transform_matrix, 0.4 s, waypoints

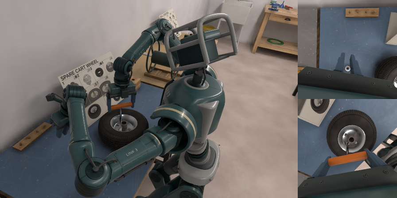R 322 86 209, 0 0 -100, -65 -76 0, 100. L 445 335 192, 32 9 -94, -16 -98 -14, 17. Base. Camera -83 836 844, 29 -78 -56, -91 -40 10
right matrix: 0.756 -0.655 -0.002 0.322 -0.655 -0.756 0.001 0.086 -0.002 0.000 -1.000 0.209; gripper: 0.100
left matrix: 0.935 -0.156 0.319 0.445 -0.193 -0.977 0.087 0.335 0.299 -0.143 -0.944 0.192; gripper: 0.017
base: 0.000 0.000 0.000

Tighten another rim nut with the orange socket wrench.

right matrix: 0.760 -0.650 -0.001 0.322 -0.650 -0.760 0.002 0.086 -0.002 0.000 -1.000 0.209; gripper: 0.110
